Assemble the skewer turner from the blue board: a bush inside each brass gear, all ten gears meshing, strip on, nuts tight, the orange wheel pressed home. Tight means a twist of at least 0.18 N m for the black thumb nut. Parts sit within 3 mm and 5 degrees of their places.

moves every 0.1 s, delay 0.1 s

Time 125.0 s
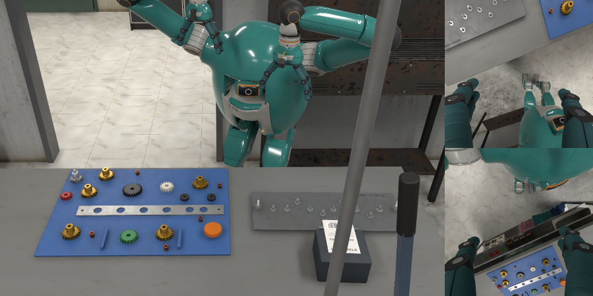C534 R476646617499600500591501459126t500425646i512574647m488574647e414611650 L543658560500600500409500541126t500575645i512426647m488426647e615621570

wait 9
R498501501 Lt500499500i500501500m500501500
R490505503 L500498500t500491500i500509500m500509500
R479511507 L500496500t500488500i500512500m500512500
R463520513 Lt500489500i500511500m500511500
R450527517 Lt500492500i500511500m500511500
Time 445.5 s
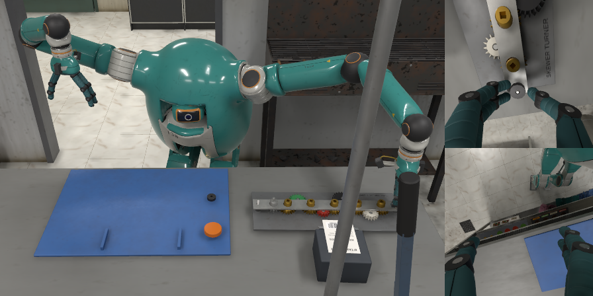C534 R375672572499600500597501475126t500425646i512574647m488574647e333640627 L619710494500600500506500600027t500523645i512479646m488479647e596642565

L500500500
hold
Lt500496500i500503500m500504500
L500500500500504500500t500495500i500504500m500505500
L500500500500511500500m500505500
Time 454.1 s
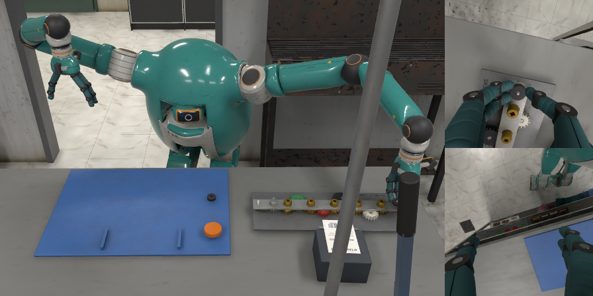C534 R375672572499600500597501475126t500425646i512574647m488574647e333640627 L620710493500600499495499400018t500518646i512484646m488483647e596644564

L498500501500560500500
L498500502500559500500
L498500502501559500500
L498500502501559500500
L499500502500559500500
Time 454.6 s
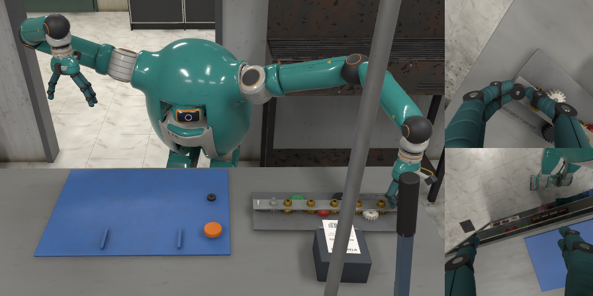C534 R375672572499600500597501475126t500425646i512574647m488574647e333640627 L619710493500600500408500461018t500518646i512484646m488482647e596643564

L499500503500559500500
L500500503501559500500
L501500502501559500500
L501500502500559500500e502503502
L501500502500556500500
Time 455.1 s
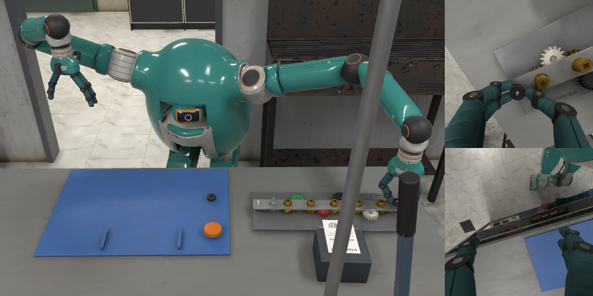C534 R375672572499600500597501475126t500425646i512574647m488574647e333640627 L619710493500600500423500564018t500518646i512483646m488482647e596644565

L501500501500535500500
L501500501500513500500t500493497
Lt500492497
Li500506498m500509498
Lt500493497i500504498m500506498
L501500501500496500500t500498499i500501499m500502499
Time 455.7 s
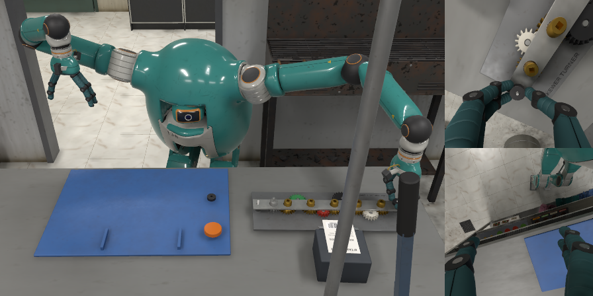C534 R375672572499600500597501475126t500425646i512574647m488574647e333640627 L619710494500600500456500590018t500518646i512483646m488482647e597644565

L501499500500489500500t500501500i500499500m500499500
L500496500500470500500t500502500i500498500m500498500
L500493500500451500500t500503500i500496500m500497500
L500494500501443500500t500503500m500497500
L500496500500441500500i500497500
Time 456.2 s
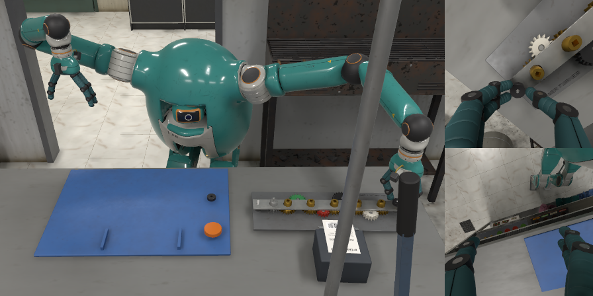C534 R375672572499600500597501475126t500425646i512574647m488574647e333640627 L619708494500600500416500555023t500520646i512481646m488479647e596643565

L499499499500441500500i500499500m500499500
L500500499500441500500t500501500
L500500499500440500500
L500500499500441500500m500501500
L500500499500441500500
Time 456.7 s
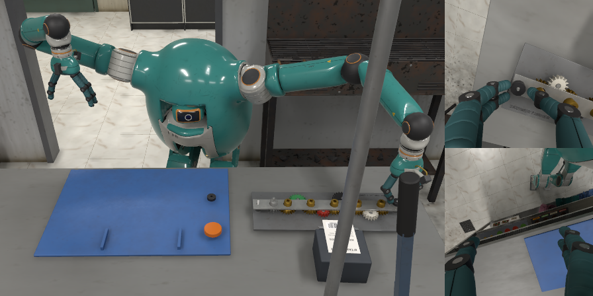C534 R375672572499600500597501475126t500425646i512574647m488574647e333640627 L619708493500600500413500450027t500523646i512479646m488478647e596643565

L500500500500441500500
L501500500500441500500
L501500500499441500500
L500500500500441500500
L500499500500441500500e501503500
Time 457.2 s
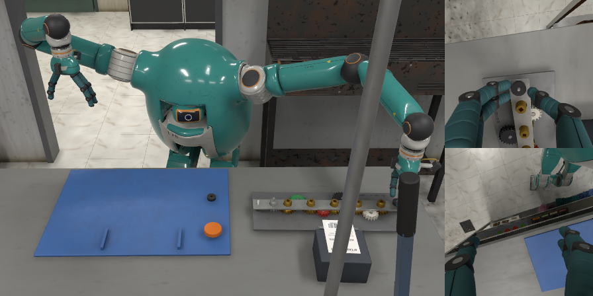C534 R375672572499600500597501475126t500425646i512574647m488574647e333640627 L620708493500600500505500400027t500523646i512479646m488479647e596643564

L501500500500440500500
L500500500500441500500
L501500501500440500500
L500500501500441500500
L500500501500441500500
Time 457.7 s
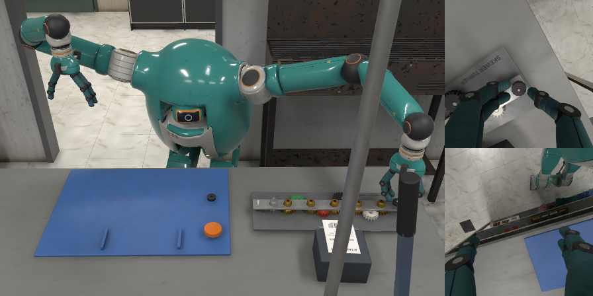C534 R375672572499600500597501475126t500425646i512574647m488574647e333641627 L620708493500600500592500460027t500523646i512479646m488479647e596643565

L500500500500441500500
L500500500500441500500
L500501501500440500500
L500501500499440500500
L500503500499440500500
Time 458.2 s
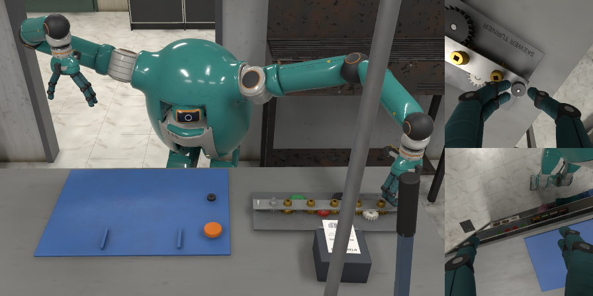C534 R375672572499600500597501475126t500425646i512574647m488574647e333641627 L620708494500600500577500563027t500523646i512479646m488479647e596642565

L499505500500441500500e502504501
L499507501500445501500e502503500
L499505500500464501500
L501502501500486500500
hold
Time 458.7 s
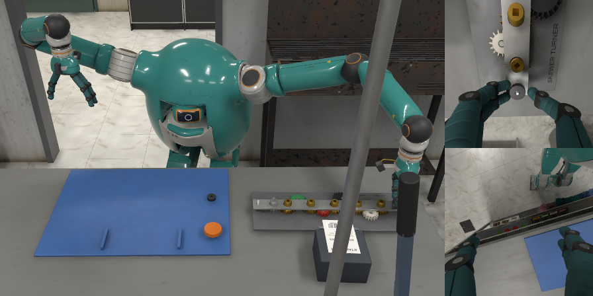C534 R375672572499600500597501475126t500425646i512574647m488574647e333640627 L620711494500600500502500600027t500523646i512479646m488479647e596643565

hold
L500500500500504500500t500495500i500503501m500505500
L500500500500511500500i500504501m500506500
L500500500500530500500t500494499i500504500m500506499
L500500500500549500500t500495500i500506500m500501500
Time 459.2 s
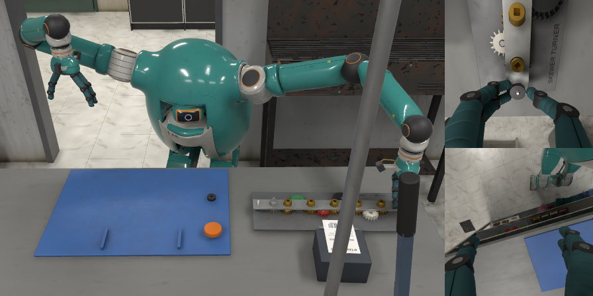C534 R375672572499600500597501475126t500425646i512574647m488574647e333640627 L620710494500600500514500599020t500519646i512481647m488482647e596643565

L500500500500558500500t500497499i500502499m500504499
L500500499500560499500t500494498i500504499m500506498
L500501499500559499500t500491496i500506497m500509496
L500500499500560500500m500509497
L499500500501560500500t500490496
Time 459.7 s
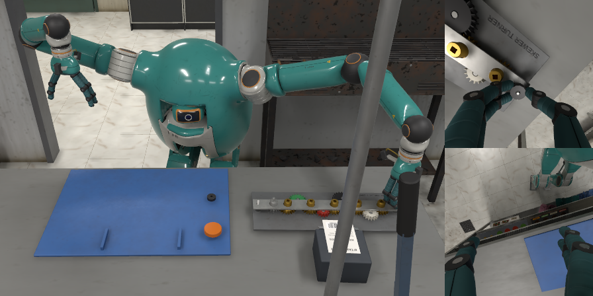C534 R375672572499600500597501475126t500425646i512574647m488574647e333640627 L620711494500600500594500535017t500518646i512484646m488483647e596643564

L499500500500560500500
L499500500500560500500
L499500500500559500500
L499500500500559500500
L499500500500559500500
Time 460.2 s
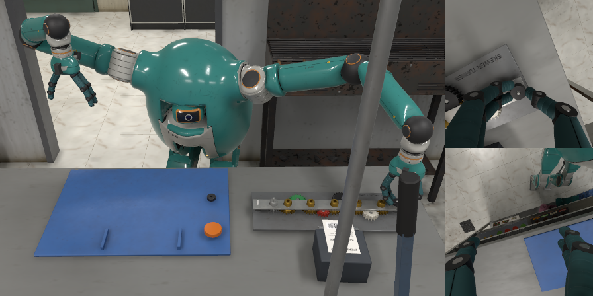C534 R375672572499600500597501475126t500425646i512574647m488574647e333640627 L620711493500600500573500432017t500518646i512485646m488483647e596643564

L498500500500559499500
L498500500500560499500
L499500500500559500500e502504501
L499500501501559500500
L498500501500560500500
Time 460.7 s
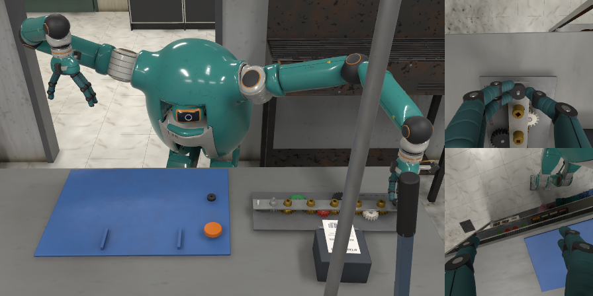C534 R375672572499600500597501475126t500425646i512574647m488574647e333640627 L620711493500600500474500403017t500518645i512484646m488483647e596644564

L499500501500560500500
L499500501500559500500
L499500501500559500500
L499500501500560500500
L499500502500560500500
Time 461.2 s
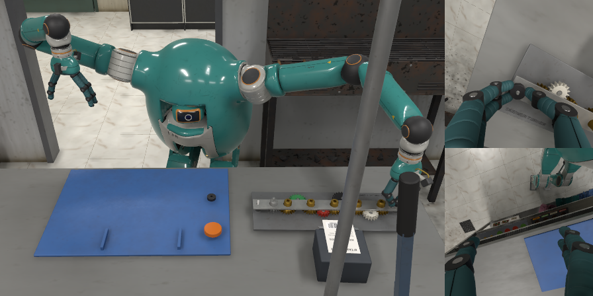C534 R375672572499600500597501475126t500425646i512574647m488574647e333640627 L619711493500600500402500481017t500518645i512484646m488483647e596644565

L500500501500559499500
L500500501500559499500
L500500501500559500500t500492498i500505499
L500500501500556500500t500494498i500504499m500507498
L500500500500535500500
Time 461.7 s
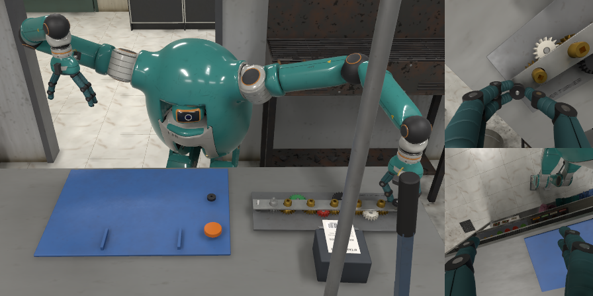C534 R375672572499600500597501475126t500425646i512574647m488574647e333640627 L619711494500600500438500579017t500517645i512483646m488483647e596643565

L500500500t500493498i500505499
L500500500501502500500t500492497m500508497
Lt500491497i500506498m500509497
Li500507498
hold
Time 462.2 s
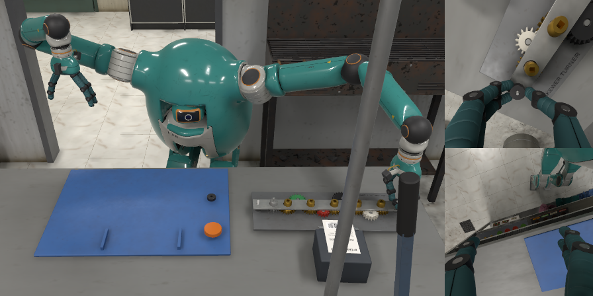C534 R375672572499600500597501475126t500425646i512574647m488574647e333640627 L619711494500600500455500589017t500518646i512483646m488482647e596643565

Li500506498
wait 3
L500499500500496500500t500494498i500504499m500506498
L500498500500490500500t500499500i500501500m500501500
L500495500499474500500t500501500i500499500m500499500
L500492500499457500500t500502500i500497500m500498500
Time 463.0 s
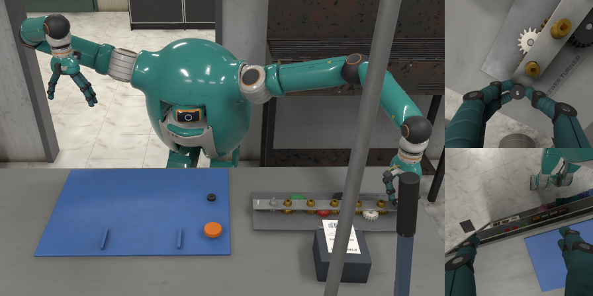C534 R375672572499600500597501475126t500425646i512574647m488574647e333640627 L619710494500600500445500584019t500518646i512483647m488482647e596643565

L500493500500449500500t500503500i500496500m500497500
L500496500500448500500t500504500i500496500m500496500
L500499499500448500500m500497500
L500499499500448500500i500499500m500499500
L500500499500449501500
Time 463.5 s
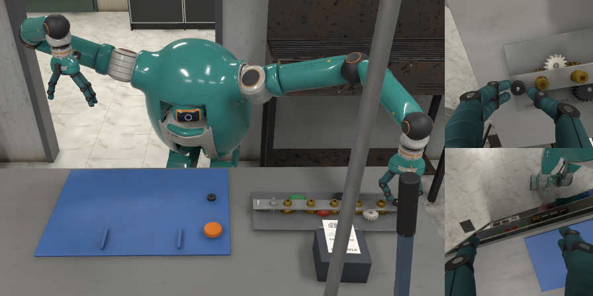C534 R375672572499600500597501475126t500425646i512574647m488574647e333640627 L619708494500600500400500504027t500523646i512479647m488478647e596643565

L500500499499449500500m500501500
L500500500500448500500
L500500500500447500500
L501502499500447500500
L500503499500448500500
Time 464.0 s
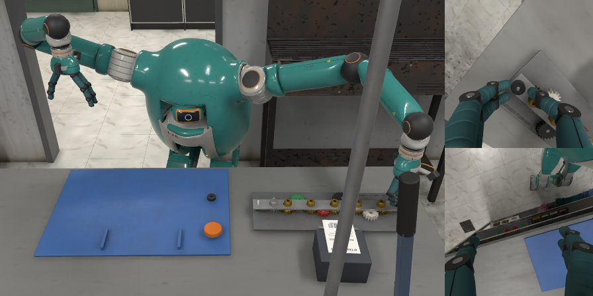C534 R375672572499600500597501475126t500425646i512574647m488574647e333640627 L619708493500600500440500420027t500523646i512479647m488479647e596643564

L500505500500448500500
L500507500500452500500
L501505500500470500500
L500502500500488500500
hold
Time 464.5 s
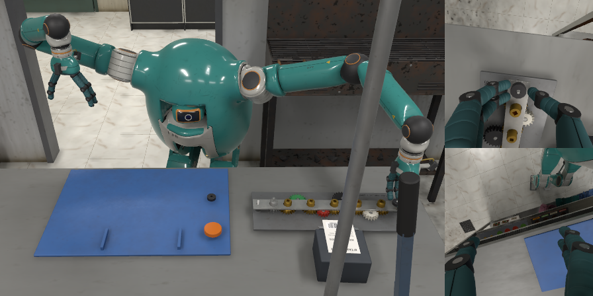C534 R375672572499600500597501475126t500425646i512574647m488574647e333640627 L620711493500600500511500401027t500523646i512479647m488479647e596643564

hold
L500500500500503500500t500495500i500505500m500506500
L500500500500505500500t500494500m500507500
L500500500500507500500t500494500i500505500m500507499
L500500500500509500500t500499499
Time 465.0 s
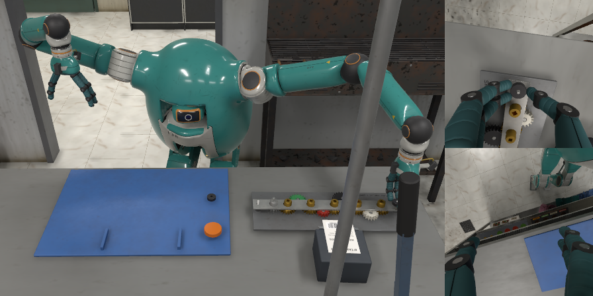C534 R375672572499600500597501475126t500425646i512574647m488574647e333640627 L620711493500600500507500400020t500519646i512482647m488483647e596643564

L500500500500515500500t500493497i500505498m500505498
L500500500500521500500t500487494i500509496m500509496
L500500500500524500500t500485494i500511496m500510496
L500499500500525500500t500487495i500509497m500509497
L500499500500525500500t500486495i500510497m500509497
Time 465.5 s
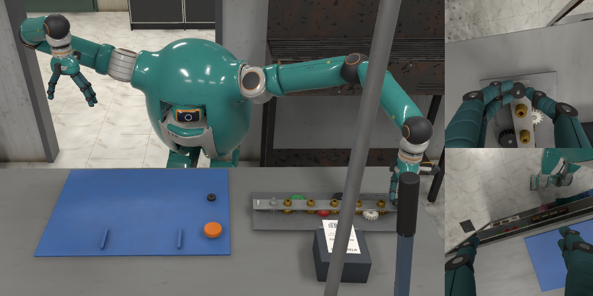C534 R375672572499600500597501475126t500425646i512574647m488574647e333640627 L619711493500600500473500404016t500518645i512483646m488486646e596643564

L500499500500525500500t500485494i500511496m500511496
L500499501500525500500t500484494i500512496
L500499501500524500500
L501499500500518500500
L501499500500513500500
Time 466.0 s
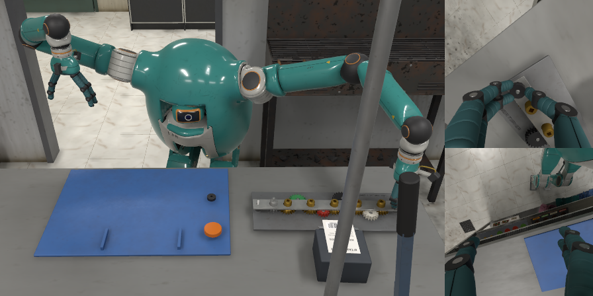C534 R375672572499600500597501475126t500425646i512574647m488574647e333640627 L619711493500600500435500424016t500517645i512483646m488486646e596643564

L501499500499510500500
L500500500500498500500
hold
hold
hold
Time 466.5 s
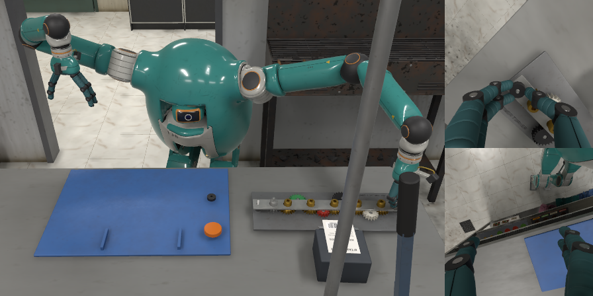C534 R375672572499600500597501475126t500425646i512574647m488574647e333640627 L619711493500600501432500427017t500518646i512482647m488486647e596643564

hold
Lt500488495i500510496m500508497
Lt500496499i500503499m500503499
Lt500501500i500499500m500499500
Lt500502500i500498500m500498500
Lt500503500i500497500m500497500
Lt500504500i500496500m500495500
Lt500505500i500495500m500491500
Lt500503500i500497500m500491500
Lm500495500
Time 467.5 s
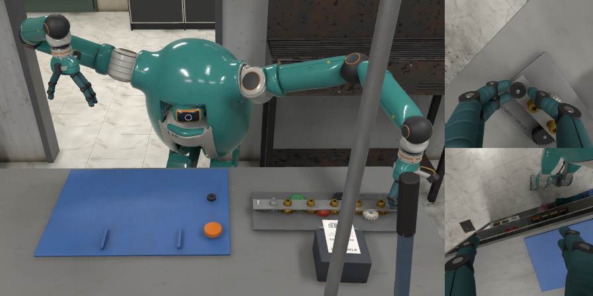C534 R375672572499600500597501475126t500425646i512574647m488574647e333640627 L619711493500600501431500427030t500524646i512477647m488477647e596643564

Lm500499500
L500499500
L500492500
L497484500
L484477502500497500500
L467475504500494500500
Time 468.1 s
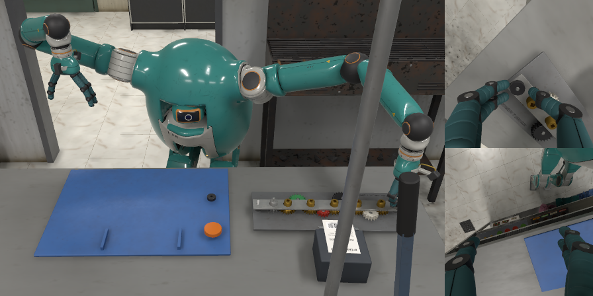C534 R375672572499600500597501475126t500425646i512574647m488574647e333640627 L618706493500600500432500427031t500524646i512476647m488476647e595641565

L451483506500490500500
L440494507500487500500
L437500507500485501500
L437501507500484501500
L436501507500483501500e501503497
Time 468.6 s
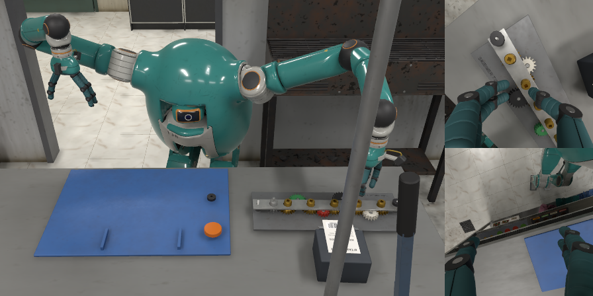C534 R375672572499600500597501475126t500425646i512574647m488574647e333640627 L589700496500600500449500414031t500524646i512476647m488476647e594634571

L435500507501483501500
L435500506500483501500
L437501507500483501500
L437500507500483501500
L437500506501482501500
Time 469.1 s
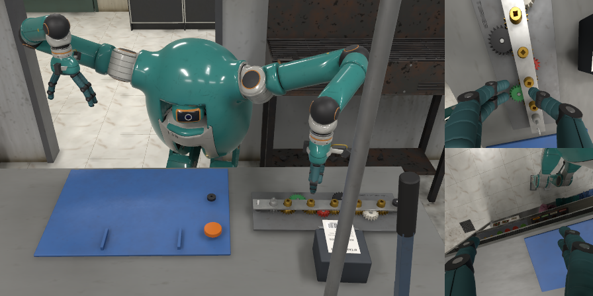C534 R375672572499600500597501475126t500425646i512574647m488574647e333640627 L554700500500600499478500402031t500524646i512476647m488476647e594641562

L437501506501482500500
L437500506500483500500e481536450
L436500506499483500500e472530449
L436500506500483500500
L437500507500483501500
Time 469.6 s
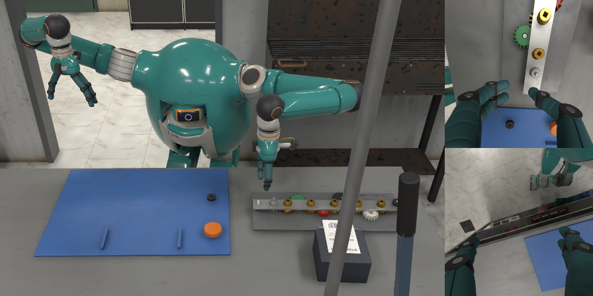C534 R375672572499600500597501475126t500425646i512574647m488574647e333640627 L520700503501600499510499401031t500524646i512476647m488476647e582659535

L438500506500485501500e455509459
L442504506500489500500e455500466
L448508506500492500500e459494474
L468513504e475498486
L488515501500498501500
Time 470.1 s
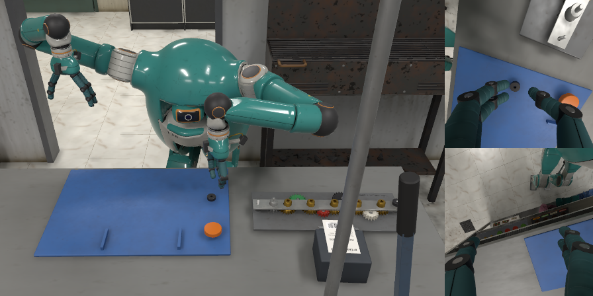C534 R375672572499600500597501475126t500425646i512574647m488574647e333640627 L489702506501600500531499405031t500524646i512476647m488476647e560660518

L499511500
hold
hold
hold
hold
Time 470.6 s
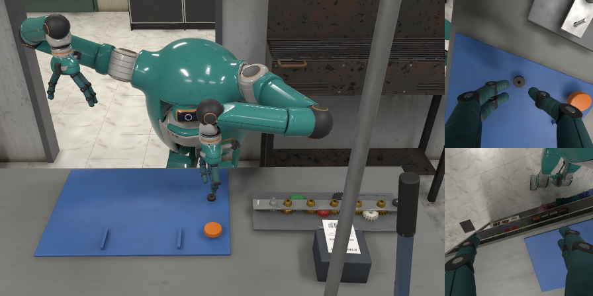C534 R375672572499600500597501475126t500425646i512574647m488574647e333640627 L488706507500600500532499405031t500524646i512476647m488476647e561662518

hold
L500506499
L499513499
L499518499501500500500
L500519499
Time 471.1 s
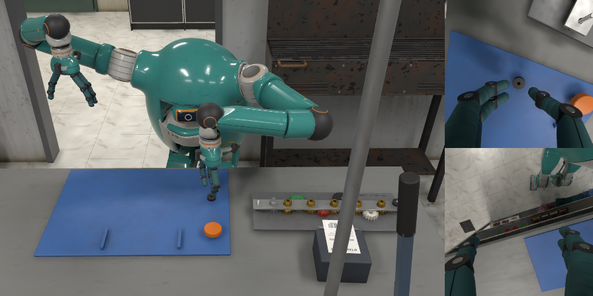C534 R375672572499600500597501475126t500425646i512574647m488574647e333640627 L488711506500600500532500405031t500524646i512476647m488476647e561664518

L500517499
L500514500
L500510500
L500507500
hold
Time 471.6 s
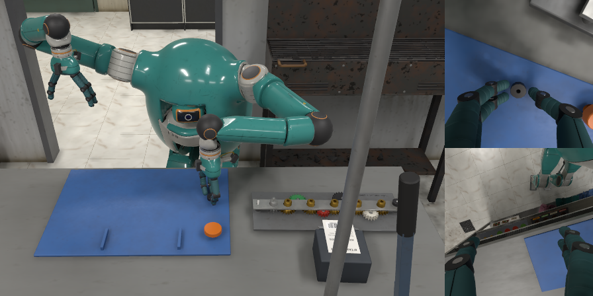C534 R375672572499600500597501475126t500425646i512574647m488574647e333640627 L488718506500600500532500405031t500524646i512476647m488476647e561667518

L500501500
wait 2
Lt500495500i500505500m500505500
hold
Lt500494500i500505500m500505500
Lt500495500i500505500m500505500
Lt500496499i500503499m500502499
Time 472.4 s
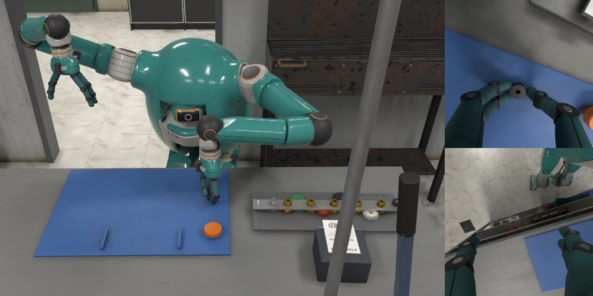C534 R375672572499600500597501475126t500425646i512574647m488574647e333640627 L488718506500600500532500405022t500520646i512481647m488481647e561667518

Lt500494497i500505498m500504498
Lt500491497i500507498m500506498
Lt500493498i500505499m500504499
Lt500495499
Lt500495498
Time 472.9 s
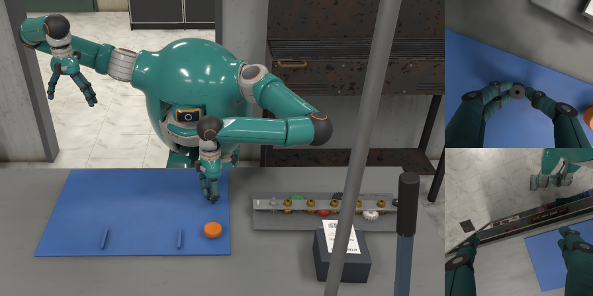C534 R375672572499600500597501475126t500425646i512574647m488574647e333640627 L488718506500600500532500405017t500517645i512482646m488483646e561668518

Li500505498
hold
hold
L500492500500497500500
L501480499500493500500
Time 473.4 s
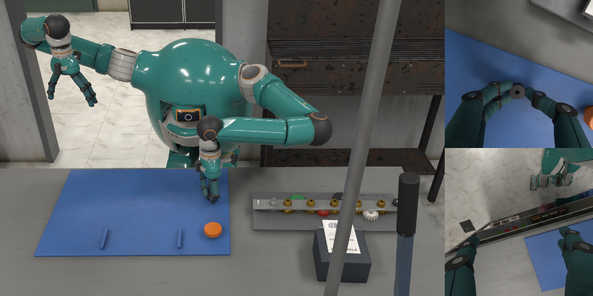C534 R375672572499600500597501475126t500425646i512574647m488574647e333640627 L488718506500600501533500405017t500517645i512482646m488484646e561667518

L508465495500486500500
L519457490500479500500
L538468481500475500500
L554487474500475500500t500496499m500501500
L560498471500475500500
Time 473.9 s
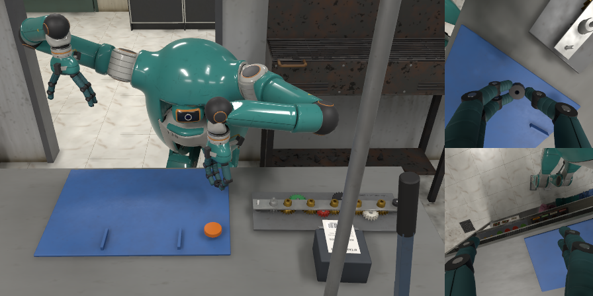C534 R375672572499600500597501475126t500425646i512574647m488574647e333640627 L500701500500600500562500422017t500517645i512482646m488484646e571658525

L554502473500477500500
L536507482500483500500
L519511490500490499500t500495498i500506498
L507508496500495499500
L501503499
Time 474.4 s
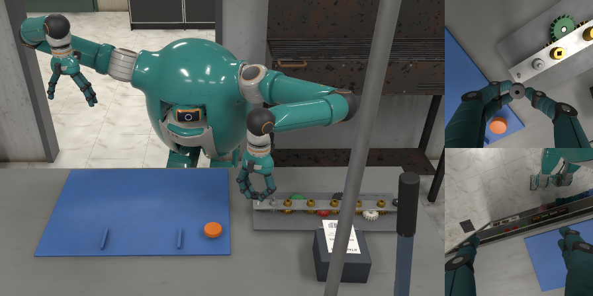C534 R375672572499600500597501475126t500425646i512574647m488574647e333640627 L520704490500600501583501445017t500517645i512482646m488484646e580657533

L500500500499500500500m500502499
hold
L500500500
hold
hold
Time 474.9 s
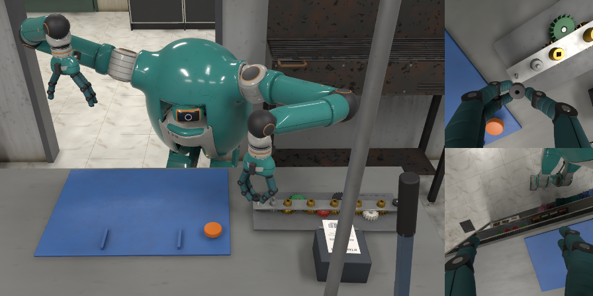C534 R375672572499600500597501475126t500425646i512574647m488574647e333640627 L520705490500600500584500445017t500517645i512482646m488484646e580657534

hold
L500500502
L501500504
L502500505
L503500505
L503500505
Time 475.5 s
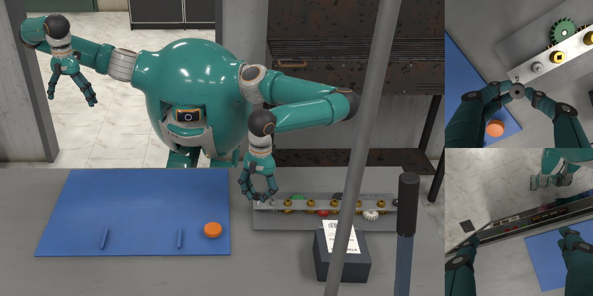C534 R375672572499600500597501475126t500425646i512574647m488574647e333640627 L521705492500600500584500445017t500517645i512482646m488484646e582657535

L503500505
L502502504501500500500
L500504502
L500505500
L500505500
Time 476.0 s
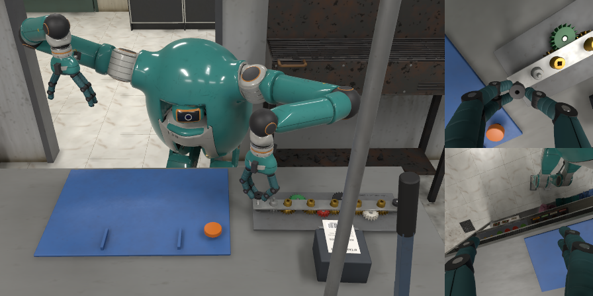C534 R375672572499600500597501475126t500425646i512574647m488574647e333640627 L522706493500600501584501445017t500517645i512482646m488484646e583657536

L500506500e501497502
L500506500e502498502
L500505500
L500506500
L500506500
